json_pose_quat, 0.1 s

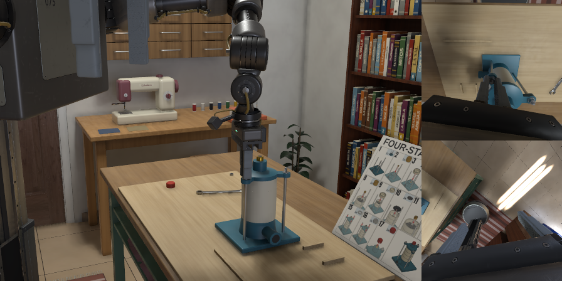R 425 -434 537, 0 0 -100, 0 -100 0, 110. L 469 198 208, 1 1 -100, -40 91 0, 13. Base. Camera 622 -880 579, -21 94 -26, 98 22 0
{"right": {"position": [0.425, -0.434, 0.537], "rotation": [0.000, -1.000, 0.000, 0.000], "gripper": 0.110}, "left": {"position": [0.469, 0.198, 0.208], "rotation": [0.007, -0.207, 0.978, 0.003], "gripper": 0.013}, "base": [0.000, 0.000, 0.000]}

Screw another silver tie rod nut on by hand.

{"right": {"position": [0.425, -0.435, 0.537]}, "left": {"rotation": [0.007, -0.206, 0.979, 0.003], "gripper": 0.028}}
